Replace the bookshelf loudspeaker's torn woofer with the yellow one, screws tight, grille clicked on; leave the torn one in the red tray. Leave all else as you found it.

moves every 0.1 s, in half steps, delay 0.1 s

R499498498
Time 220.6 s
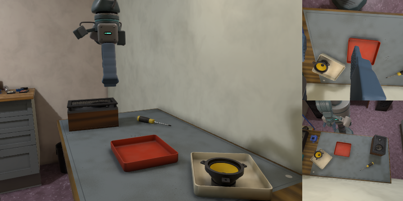C511 R470522414500600500482500598090e414390377

B501504500
B505515500
B509530500
B513542501
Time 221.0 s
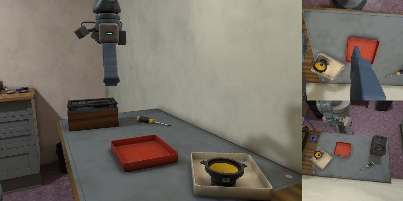C511 R471521418500600500482500598090e415390380

B515550501
R496498501 B516554501
B516553501
R497496497 B515547501
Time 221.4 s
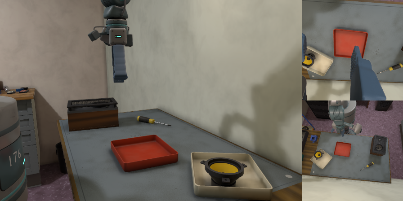C511 R473522442500600500482500598090e417390402

B511537500
B507523500
B503509500
hold
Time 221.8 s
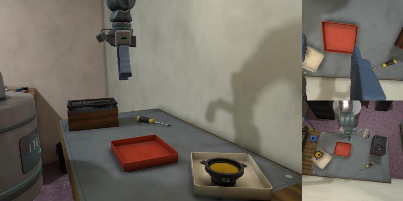C511 R475522457500600499481501598090e419390419

hold
hold
hold
hold
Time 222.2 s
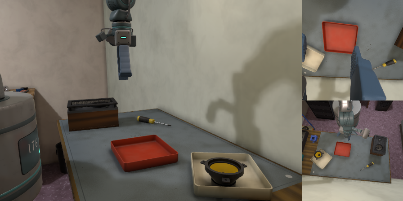C511 R475522456500600500481500598090e419390419

hold
R496498500499498498460
R478504511497490493460
R460510524493482488460
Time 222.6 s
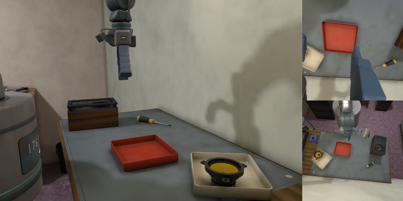C511 R474522457501600499480501598090e419390419

R442516538489474483500
R432520546487468477460
R426522551486464475474
R421522555485462474500
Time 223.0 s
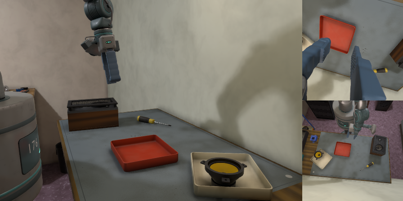C511 R464525464515599492464512592050e412389425

R419522556485460474500
R419522556485460474500
R421522555485462474500
R421522557486462475500
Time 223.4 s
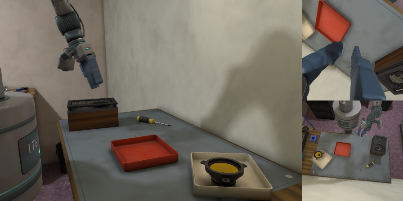C511 R446531477538592488443533575023e402392437

R421522557484460476500
R421522557483460474500
R420522558485462474500
R420522560486462475500
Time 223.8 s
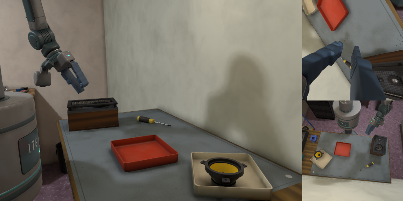C511 R427537492561579492433556548023e388399453

R420520560486460475500
R420520560483460474500
R418522558483460474500
R419522560486460475500
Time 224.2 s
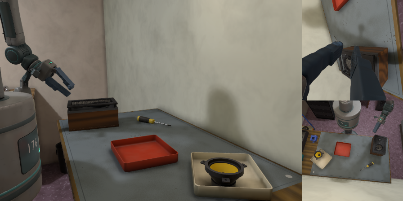C511 R409542506576565504436574519023e370411466

R424522558486462475500
R432522555487464477500
R448526549488470481500
R468530539492478486500
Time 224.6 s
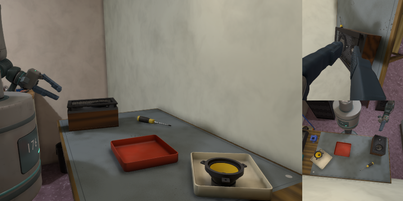C511 R394546518583553518447585497023e353425473

R491532525494486491500
R509530516499492496500
R516526509500496500500
R517522504
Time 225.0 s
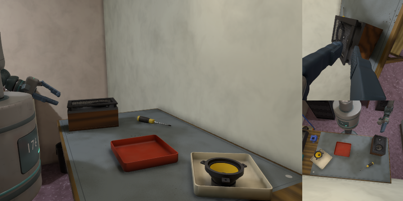C511 R391554525585547526455588487023e349435478

R511512500
hold
R501498497
hold
hold
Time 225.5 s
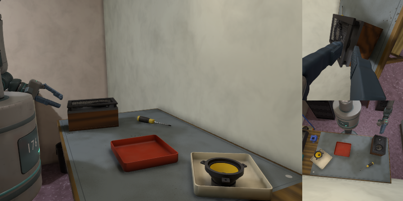C511 R393557525584547526455588486023e350437479

hold
hold
R501496497
hold
R501496497
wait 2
R507500502
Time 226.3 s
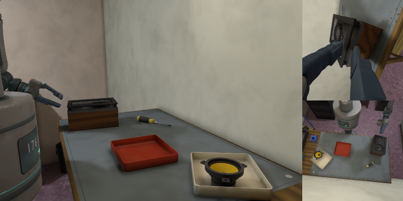C511 R393556525584547526455588486023e350437479

R515502505
R521504509
R523504510
R523504508
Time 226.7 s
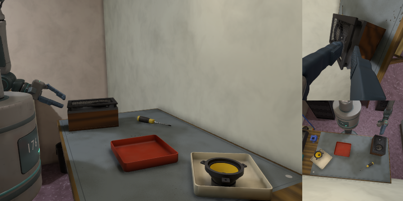C511 R396557527584547526455588486023e352437481

R520502507
R517500506
R514498503
R509498501
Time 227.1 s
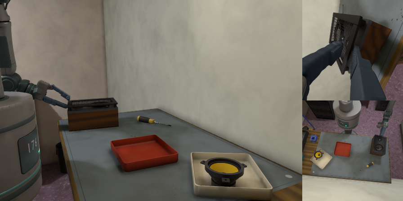C511 R400558528584547526455588486023e355438482

R506498500
R504498500499500498500
R506496500497500497500
R504496500490500497500
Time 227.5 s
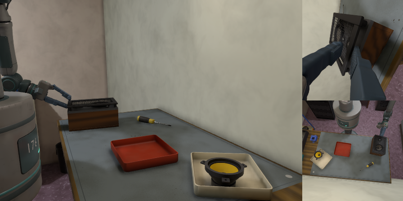C511 R401558529585547526455588486023e356439483

R504496500483500496500
R503496501478500494500
R501496504473500491500
R500494504468500489500
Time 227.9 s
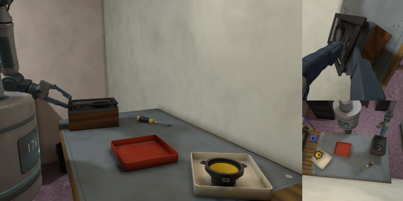C511 R402558529586547519458587474023e356440483

R500494504468500489500
R501496502473500491500
R500496500480500493500
R499496498488500496500
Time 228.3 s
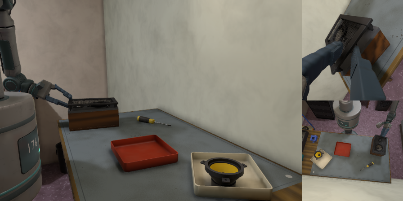C511 R402558530589544509464582455023e356444485

R499498498
hold
hold
R501496497511498500500
R503496497520498503500
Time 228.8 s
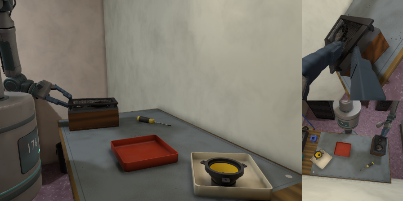C511 R402558530590543507465581452023e356445486

R502496495527498504500
R503494497530498505500
R503494497532498505500
R505494496532498505500
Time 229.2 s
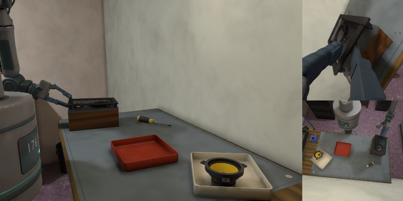C511 R402557530589543515464586465023e356442484

R505496496529496502500
R507496497523498499500
R511498500514498497500
R512500502506498493500
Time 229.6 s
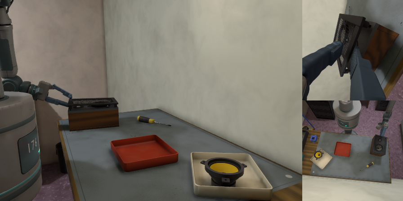C511 R403557530588540527463592486023e355441484

R512496502503500492500
R512488502503500490500
R511476500504500490500
R508468499504500490500
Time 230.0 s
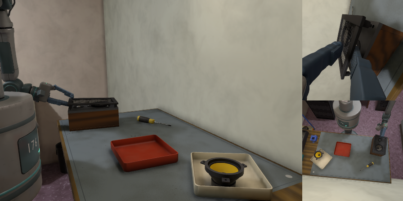C511 R405556531589535529467594489023e356444485

R508464499503500490500
R507464502503500490500
R507468502503500490500
R506476500503500492500
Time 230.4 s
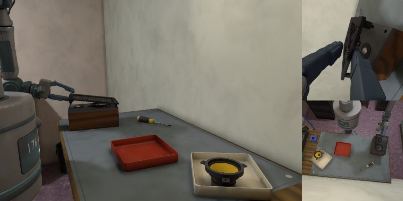C511 R407550531591527530474596492023e356442485

R504486499
hold
hold
hold
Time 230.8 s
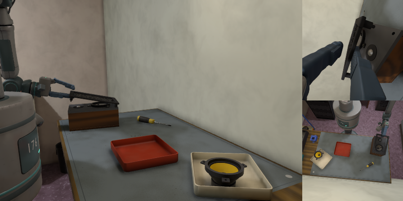C511 R408546531593523530478597493023e356441484

R499496498500500500476
R501494497
R502492499499500503500
R502492499
R504488500498500505500
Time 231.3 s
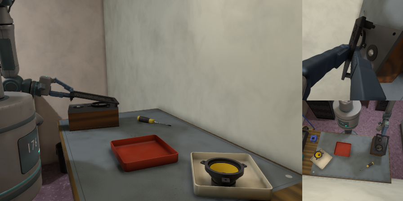C511 R408546531592524530478597493007e357441484

R504484500497500508500
R507478502496500510500
R509474501496500512500
R512472502494500513500
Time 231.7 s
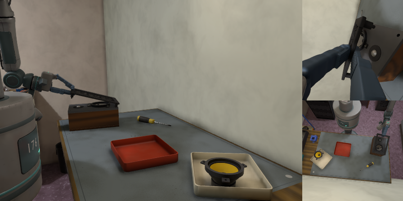C511 R410542532590531529470595491006e359435482

R512472502494500513500
R512474502494500513500
R510476503496500512500
R510480503498500512500
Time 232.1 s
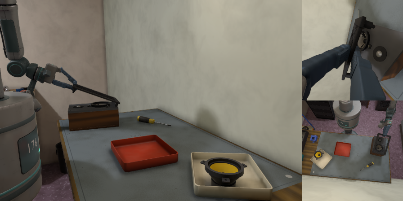C511 R412537532586542528460591487006e364425477

R507484502497500510500
R504490500
hold
hold
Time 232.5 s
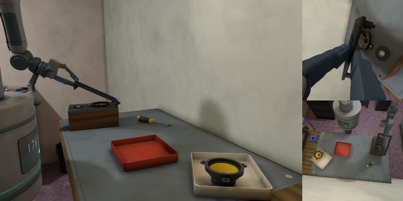C511 R414534533584547527455588486006e368420474

R499486496
R499476492
R503474480503500497500
R510478466503500492500
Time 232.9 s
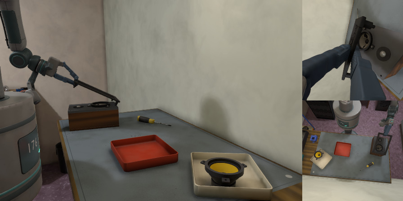C511 R413532533584547527455588485006e368418472

R520490447503500486500
R528502431504502483500
R536516417505502481500
R538524407505502481500
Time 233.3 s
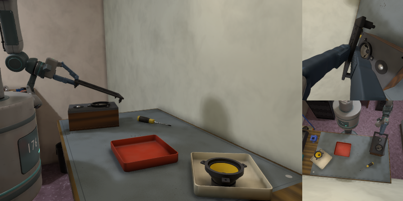C511 R418531520588537529464593489006e368417471

R540534405506504478500
R539540409506504478500
R539548414505502481500
R536554417504502483500
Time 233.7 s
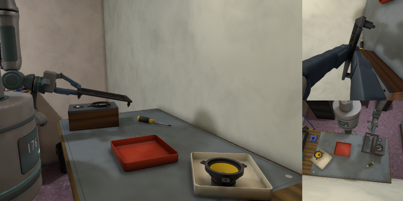C511 R426538503593524529477597493006e366429480

R531562425505502485500
R526572436503502486500
R522580446502502488500
R518582454503502490500
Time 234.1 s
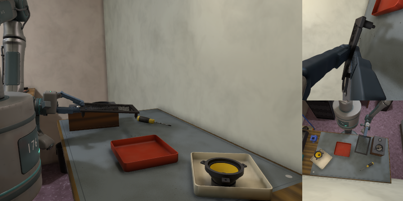C511 R434555485595510529490599497006e366454492

R513578463502500495500
R510568472501500497500
R506552483501500497500
R503538490
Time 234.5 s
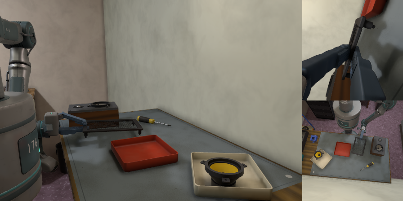C511 R437571479596505528495600499006e367480496

R500524496
R499514498
R499506498
hold
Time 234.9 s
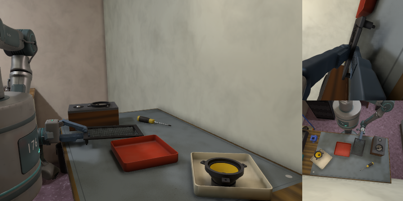C511 R437577478596505528495600499006e368487497

hold
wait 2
R497504499500500500518
R497510499
R497512499
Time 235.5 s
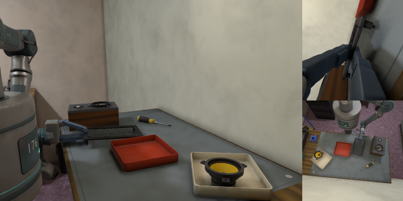C511 R437577478596505528495600499006e367488496

R497508497
hold
hold
R500498500
